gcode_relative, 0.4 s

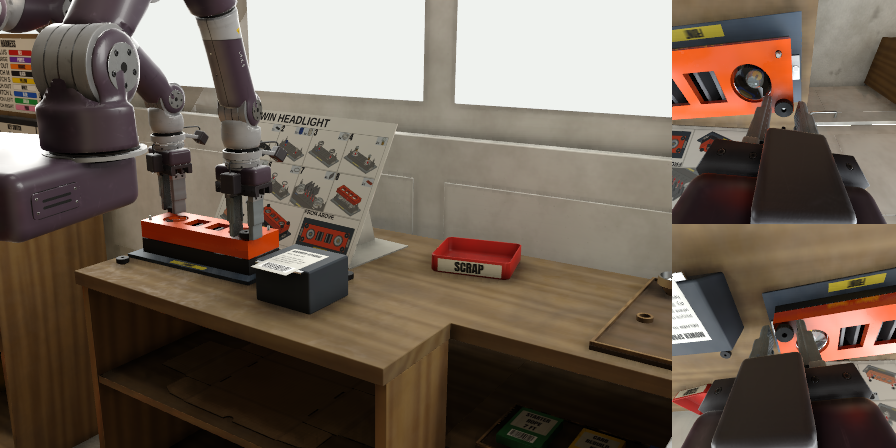R 457 -170 92, 0 0 -100, 16 99 0, 35. L 566 69 93, 1 0 -100, 43 90 0, 35. Base. Camera -673 -852 470, 88 39 -27, 40 -92 -1

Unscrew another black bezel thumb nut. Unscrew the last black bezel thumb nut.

T1 G91 G1 X1.1 Y0.0 Z0.1 A0.0 B-0.6 C-22.6 S35.3
T2 G91 G1 X-0.7 Y0.8 Z0.0 A0.0 B0.1 C-22.7 S34.7
